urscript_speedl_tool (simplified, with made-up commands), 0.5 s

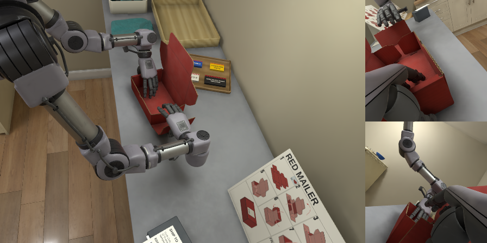R 43 893 651, -33 72 62, -34 -70 63, 96, tips 15 -12 123, 26 105 124, 5 106 125, -16 107 122, -39 100 104. L -78 970 911, -18 98 -5, -48 -5 88, 78, tips 14 -29 124, 27 -117 119, 5 -128 119, -18 -121 117, -39 -98 105. Base. Camera 986, 10 80 59, 99 -12 0

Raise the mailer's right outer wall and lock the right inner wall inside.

right: speedl(in_tool([0.001, -0.027, 0.031, -0.17, 0.00, 0.00]), a=5)
right: rq_move(0)
right: set_thumb([0.000, 0.000, 0.000])
right: set_index([0.000, 0.000, 0.000])
right: set_middle([0.000, 0.000, 0.000])
right: set_ring([0.000, 0.000, 0.000])
right: set_little([0.000, 0.000, 0.000])
left: speedl(in_tool([0.000, 0.000, 0.000, 0.00, 0.00, 0.00]), a=5)
left: rq_move(49)
left: set_thumb([0.000, 0.000, 0.000])
left: set_index([0.000, 0.000, 0.000])
left: set_middle([0.000, 0.000, 0.000])
left: set_ring([0.000, 0.000, 0.000])
left: set_little([0.000, 0.000, 0.000])
set_base([0.000, 0.000, 0.000])
